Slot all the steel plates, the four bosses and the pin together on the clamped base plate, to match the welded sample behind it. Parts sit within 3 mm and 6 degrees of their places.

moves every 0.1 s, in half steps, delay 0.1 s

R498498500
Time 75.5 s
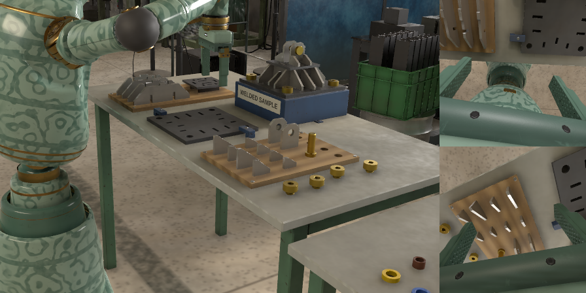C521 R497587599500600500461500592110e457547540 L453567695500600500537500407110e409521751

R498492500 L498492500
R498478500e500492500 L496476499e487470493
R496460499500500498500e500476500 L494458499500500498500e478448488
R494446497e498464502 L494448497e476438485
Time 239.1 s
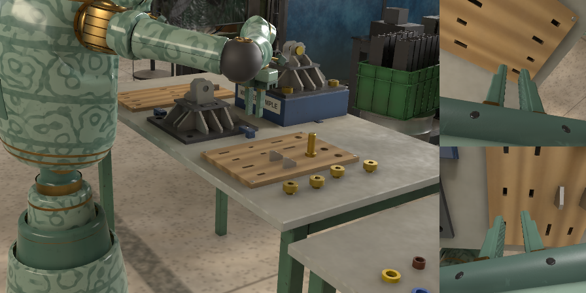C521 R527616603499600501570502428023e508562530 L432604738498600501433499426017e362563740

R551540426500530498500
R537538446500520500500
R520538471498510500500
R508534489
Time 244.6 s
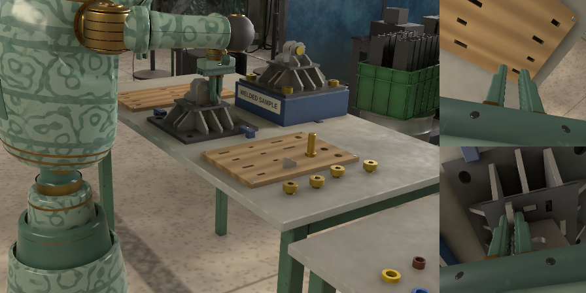C521 R497619663499600501416499446007e510556592 L431604738498600501433499426017e362564740

R500504500
R500504500
R500504500
hold
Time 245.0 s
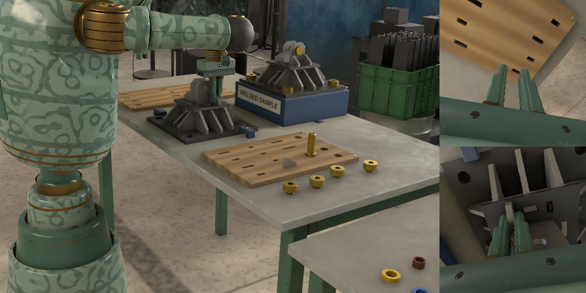C521 R497620664499600501416500446007e510557592 L431604738498600501433499426017e362564740

hold
R500500500500500500513
hold
hold
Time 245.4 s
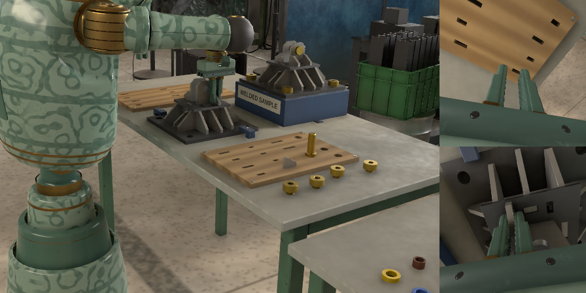C521 R497620664499600501416500446020e510557592 L432604738498600501433499426017e362564740

hold
R498498498
hold
hold
hold
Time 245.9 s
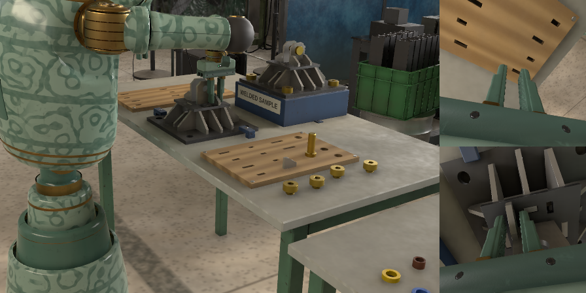C521 R497620663499600501416500446020e510557592 L432604738498600501433499426017e362564740

R498476500
R500454498
R503450493500498500500
R510462480500494500500
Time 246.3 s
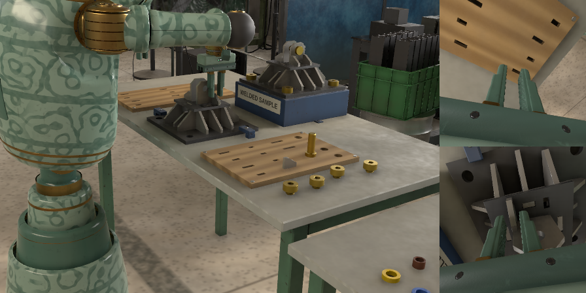C521 R497613663499600501416500446020e510552591 L431604738498600501433499426017e362564740

R523482454500484500500
R538500428500472500500
R551512406500460500500
R558516393498450500503
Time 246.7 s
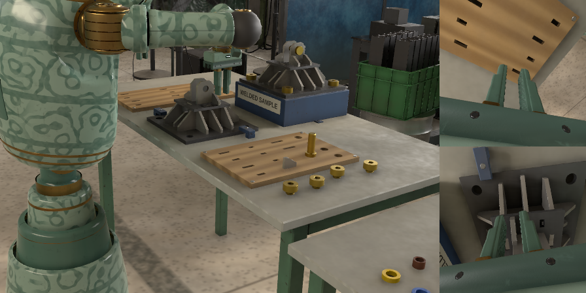C521 R505612649500600501428501431020e515553577 L432604738498600501433499426017e362564740

R559516387498442500500
R559516387498436502500
R560516389498432500500
R560516389500430500500
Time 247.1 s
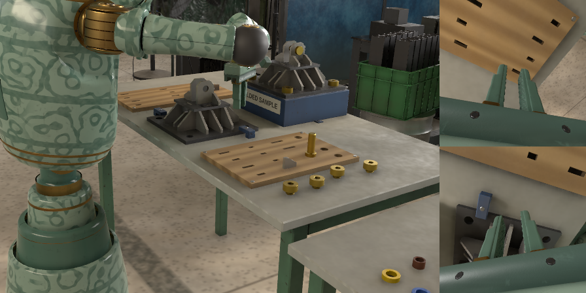C521 R518615626500600501465501406023e515559553 L432604738498600501433499426017e362564740

R561516388500430500500
R561516388498430500500
R558516389498432500500
R558516389500436500500
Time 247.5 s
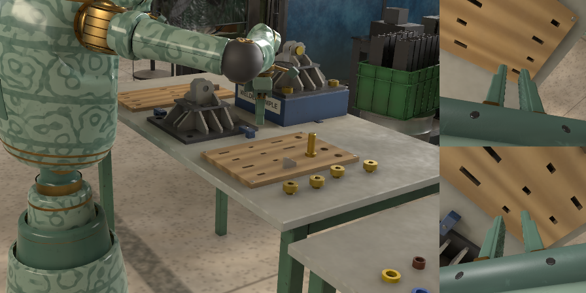C521 R531619603500600501515501401023e509562533 L432604738498600501433499426017e362564740

R558516389500444500500
R555516395500452500500
R547518415500464500500
R535520437500474500500
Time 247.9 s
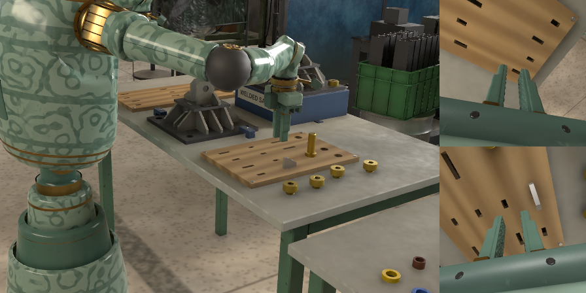C521 R543623581500600502548501412023e503562520 L432604738498600501433499426017e362564740

R519526467500486500500
R507532485500494500500
R500522498
hold
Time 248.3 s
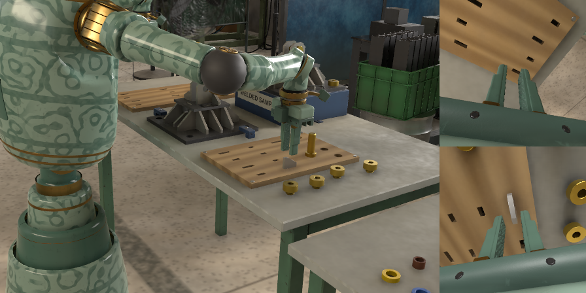C521 R545628577500600502554502416023e502564518 L432604738498600501433499426017e362564740

hold
hold
R500516500
R500534498498500500500
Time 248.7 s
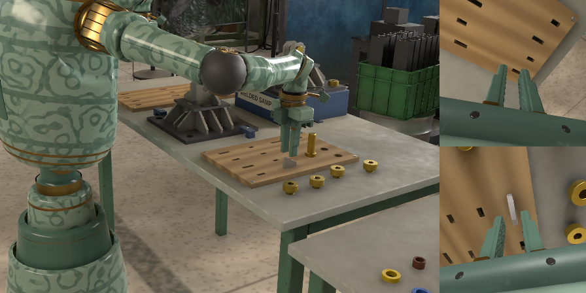C521 R545629577500600502553502416023e502564519 L431604738498600501433499426017e362564740

R500542498
R500534500
R498520502500500498500
R498506500
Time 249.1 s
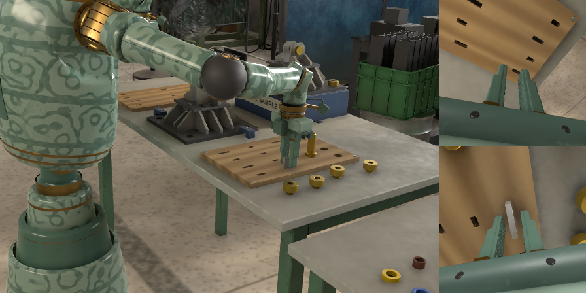C521 R545637577500600501554501416023e502567520 L432604738498600501433499426017e362564740

hold
R500498500500500500477
R500500500
hold
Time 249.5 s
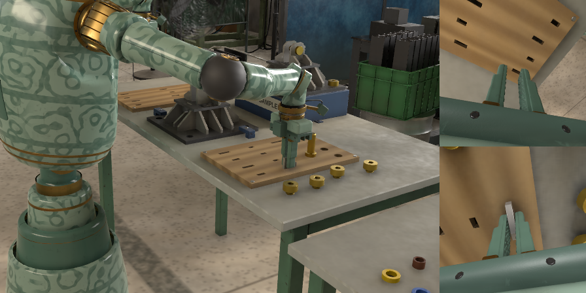C521 R545637577501600501554500416007e502567520 L432604738498600501433499426017e362564740

hold
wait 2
R498482500
R495466503500502500500
R486462520500508500500
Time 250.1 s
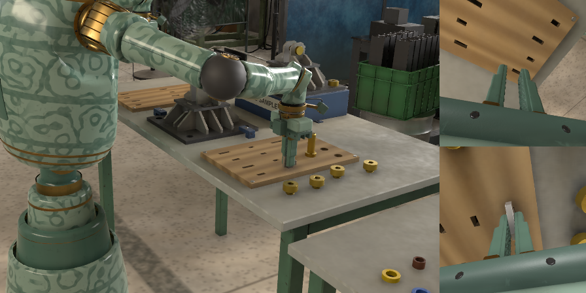C521 R545633577501600501553501415007e502566519 L432604738498600501433499426017e362564740

R470468539500516500500
R453474564500528500500
R441478582500538500500
R433478593500548500500
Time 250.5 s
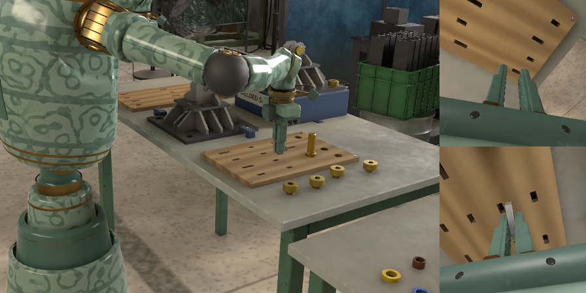C521 R536628589501600501536501407007e504565523 L432604738498600501433499426017e362564740

R431478594500554500500
R431476594500560500500e532492567
R431478594500562500500
R429476594500566500500
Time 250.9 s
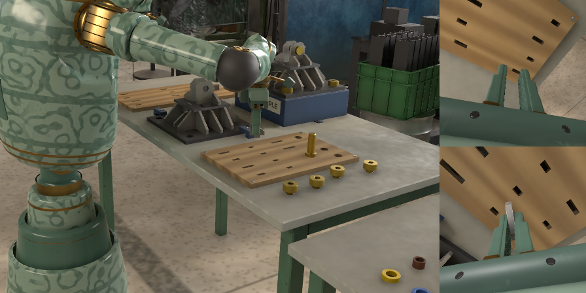C521 R521623609501600500495500400007e511565537 L432604738498600501433499426017e362564740

R431478594500566500500
R431476594502566500500
R431478594502564500500
R431476594502562500500
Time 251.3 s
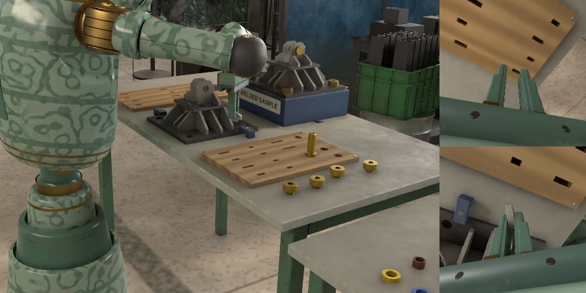C521 R506619629500600500450500413007e515561557 L432604738498600501433499426017e362564740

R431476593502558500500
R431478591502552500500
R436480585502544500500
R447486571502532500500
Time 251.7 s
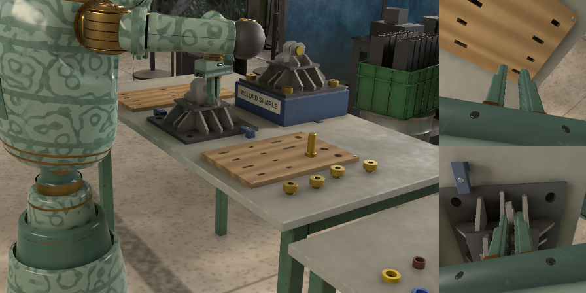C521 R492614648499600500422500437007e514555579 L432604738498600501433499426017e362564740

R461496552502520500500
R478512528502512500500
R490520510
R498516502
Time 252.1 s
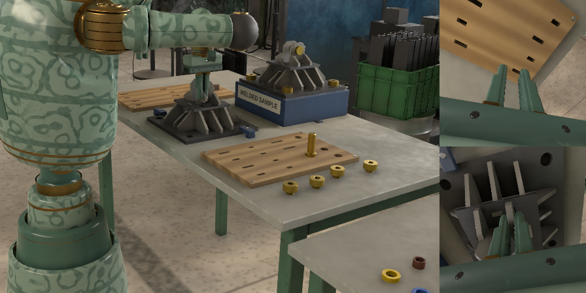C521 R487616656499600501416500446007e512555587 L432604738498600501433499426017e362564740

hold
hold
hold
R497500504
R497504506
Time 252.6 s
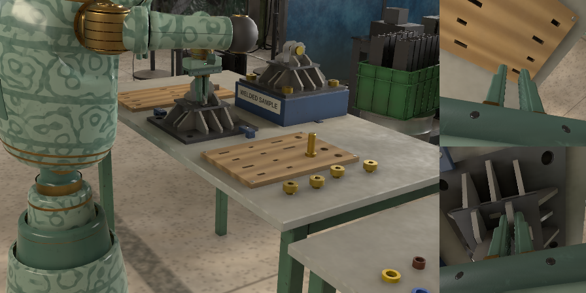C521 R487617656499600501416500446007e512556587 L432604738498600501433499426017e362564740

R497506504
R498506502
R496504499
R496502497
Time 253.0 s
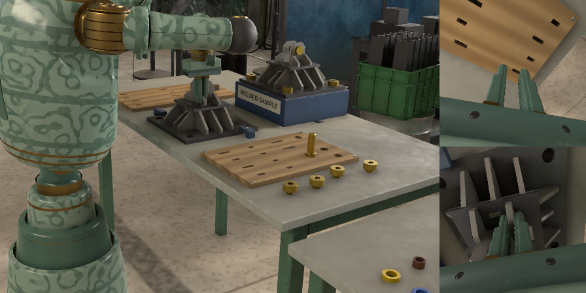C521 R486618657499600501416500446007e511556588 L431604738498600501433499426017e362564740

R498504498
R502502500
R500502500
R500502500
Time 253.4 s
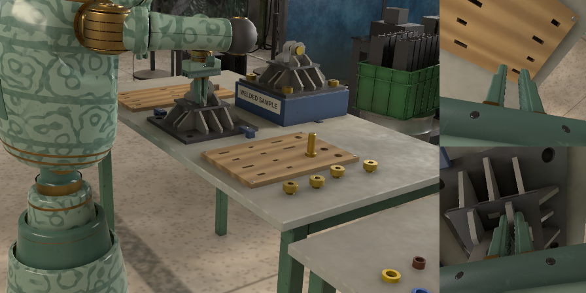C521 R486619656499600501416500446007e511557588 L431604738498600501433499426017e362564740

R500504500
R500506500
hold
hold
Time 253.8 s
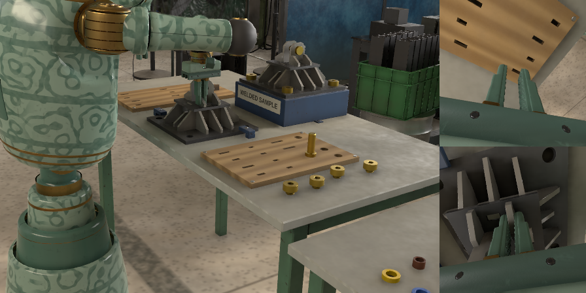C521 R486620657499600501416500446007e511558588 L431604738498600501433499426017e362564740

hold
R500500500500502500513
hold
hold
hold
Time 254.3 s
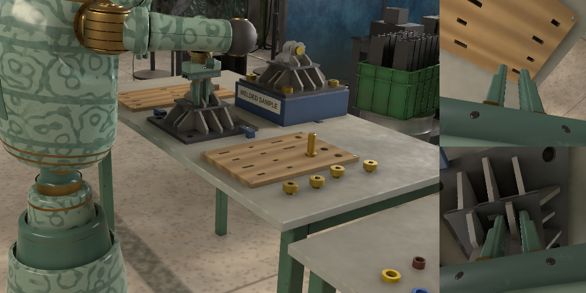C521 R486620657499600501415500447020e511558588 L432604738498600501433499426017e362564740

R498498498
hold
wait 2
R500476500
R500454498
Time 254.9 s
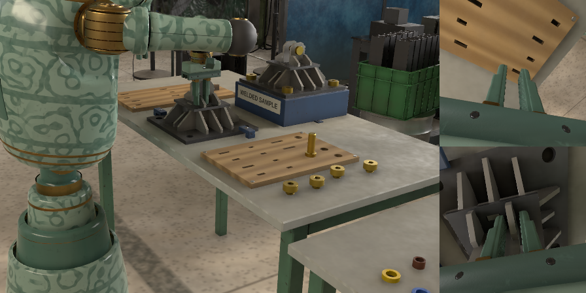C521 R486620656499600501415500447020e511556588 L432604738498600501433499426017e362564740

R502450492
R508462481500500500503
R523482456502500502500
R534500429502500502505
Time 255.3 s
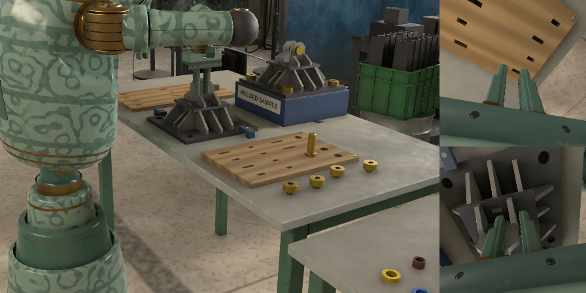C521 R487611654499600501416500446023e513551583 L431604738498600501433499426017e362564740

R547512405504500503500
R551514394504500503506
R554516388505500505500
R554516388505500505506
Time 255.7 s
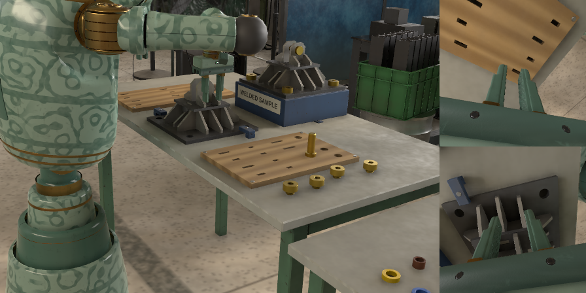C521 R497613634497600504416500446034e516554557 L432604738498600501433499426017e362564740

R554516388505500505500
R554516388507500505507
R554516388507500505500
R554516388507500505506
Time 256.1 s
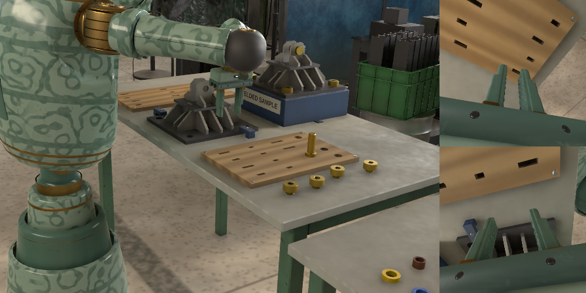C521 R509617611493599510416500446047e509557530 L432604738498600501433499426017e362564740

R552516390507500505500
R554516390507500505500
R554514388507500505500
R554514388507498505500
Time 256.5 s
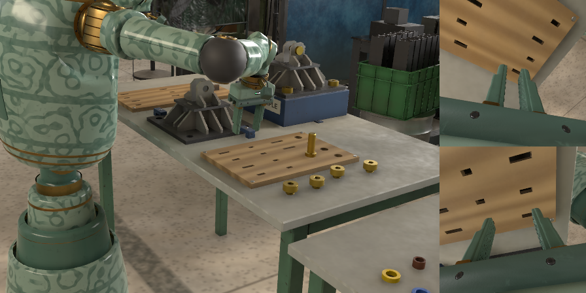C521 R521620588490598516416500446053e497556511 L431604738498600501433499426017e362564740

R554514390505498505500
R554514390506500503500
R554514392506500503500
R551516394506500503500
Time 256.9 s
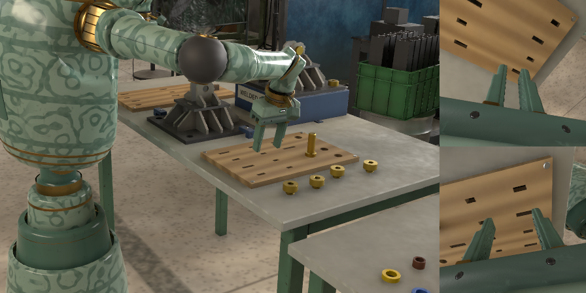C521 R533623564486597520416499446053e489554503 L432604738498600501433499426017e362564740

R543516413
R531520433502500500500
R518526461
R507530483
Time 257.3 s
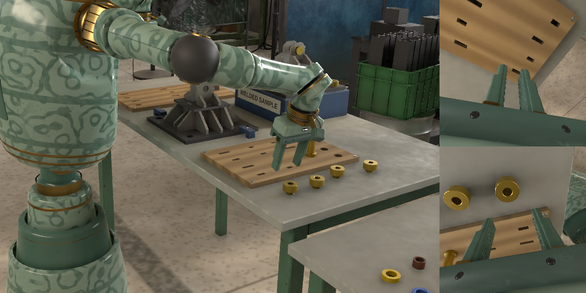C521 R542627547485596523416500446053e488554502 L432604738498600501433499426017e362564740

R503520496
hold
hold
hold
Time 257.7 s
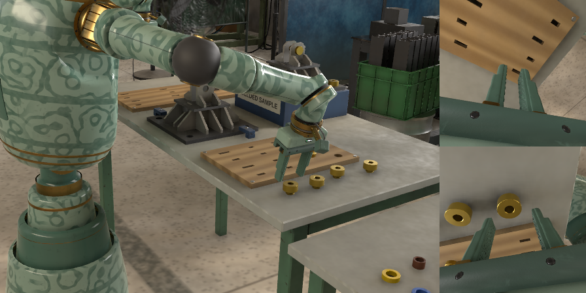C521 R542631546485596523416500446053e489555503 L432604738498600501433499426017e362564740

R502512500500500500497
R506526501500500500492
R504532501
R500528500
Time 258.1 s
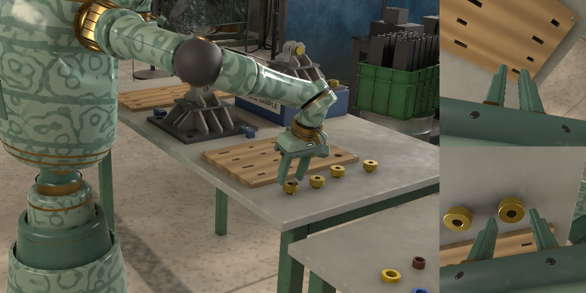C521 R543635547485596523416499446045e490556504 L432604738498600501433499426017e362564740

R498516500
R500504500
hold
R500500500500500500460
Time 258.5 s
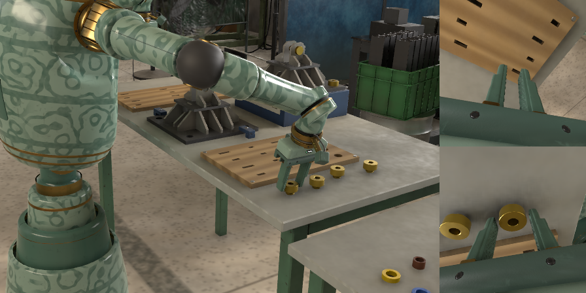C521 R543637547485596523416500446045e491557504 L432604738498600501433499426017e362564740

R498500500500500500460
R498500500500500500465
hold
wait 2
R497480504
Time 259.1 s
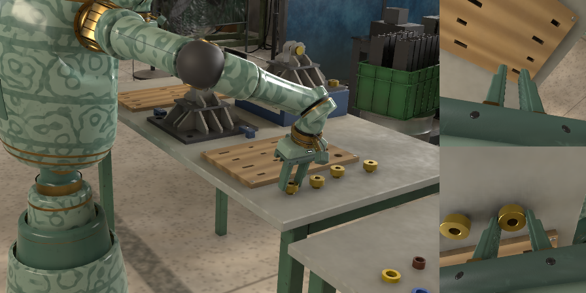C521 R543638547485596523416500446035e491557504 L432604738498600501433499426017e362564740

R492462511
R478458530
R461468554
R445482575
